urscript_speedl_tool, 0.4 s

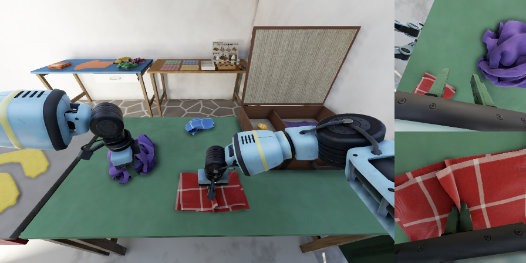R 60 562 262, -1 100 0, -100 -1 -4, 3. L -226 406 267, 0 100 -1, -35 1 94, 45. Base. Head 0 41. Camera 1376, 0 66 75, 100 0 0

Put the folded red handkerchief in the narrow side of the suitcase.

speedl(in_tool([0.002, 0.001, -0.079, 0.00, 0.00, 0.00]), a=5) # right
rq_move(255) # right
speedl(in_tool([0.000, 0.000, 0.000, 0.00, 0.00, 0.00]), a=5) # left
rq_move(150) # left
set_base([0.000, 0.000, 0.000])
set_head([0.00, 0.00])
